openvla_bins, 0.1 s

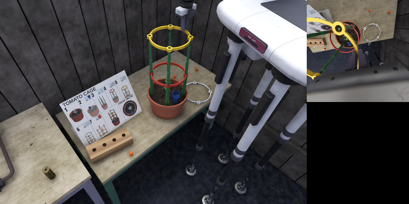R 166 -404 1122, 0 66 75, 73 -52 45, 6. Base. Camera 1153, 0 -67 -74

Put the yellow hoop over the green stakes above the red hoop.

128 134 135 128 128 128 0 128 128 128
